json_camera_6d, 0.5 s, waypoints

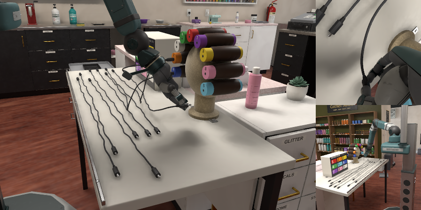R 81 6 762, 58 65 -50, 31 38 87, 2, tips 17 33 107, 18 56 110, 7 45 62. Camera 370, 2 -93 -36
{"arm": {"position": [0.081, 0.006, 0.762], "rotation": [-0.755, 0.656, -0.018, 0.313, 0.385, 0.868], "gripper": 0.002, "thumb": [0.017, 0.033, 0.107], "index": [0.018, 0.056, 0.110], "middle": [0.007, 0.045, 0.062]}}

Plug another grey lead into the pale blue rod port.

{"arm": {"position": [0.079, -0.017, 0.754], "rotation": [-0.699, 0.598, -0.393, 0.031, 0.575, 0.818], "gripper": 0.000, "thumb": [0.016, 0.043, 0.101], "index": [0.021, 0.041, 0.099], "middle": [0.007, 0.044, 0.062]}}
